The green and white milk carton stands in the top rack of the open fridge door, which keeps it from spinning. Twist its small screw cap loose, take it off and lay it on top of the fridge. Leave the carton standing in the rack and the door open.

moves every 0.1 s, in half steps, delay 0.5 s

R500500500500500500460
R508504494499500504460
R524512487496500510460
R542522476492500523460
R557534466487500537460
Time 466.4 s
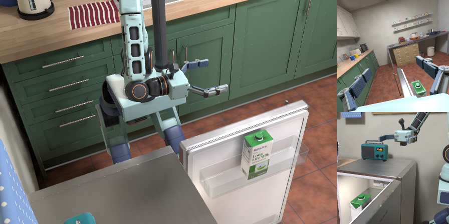C543 R532723534594507534534499406138e463651569

R564538464483500544460
R561538467480502547460
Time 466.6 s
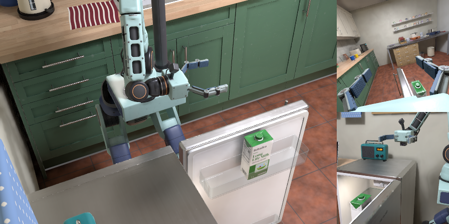C543 R533723534594508533534499406133e463651569

R554536471482502549471
R550534473482502549500
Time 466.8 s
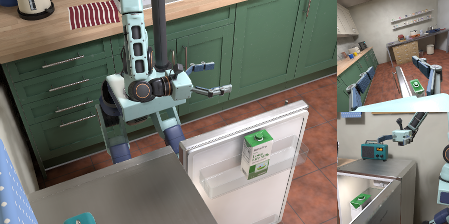C543 R537726531593516534534499406108e463651569

R547534476482502546500
R546534480480502547500
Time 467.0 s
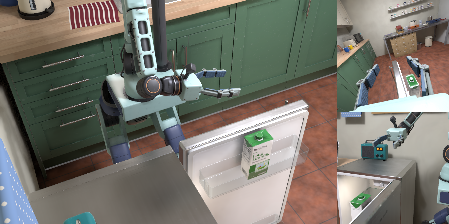C543 R544730527588533533535500406079e465651571

R546538483480502547500
R545540484482502546500
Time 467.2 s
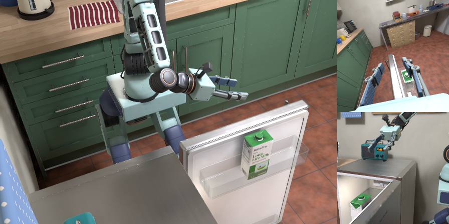C543 R551734524581551530535500406050e466651572

R541544492482502546500
R537550496482502546500
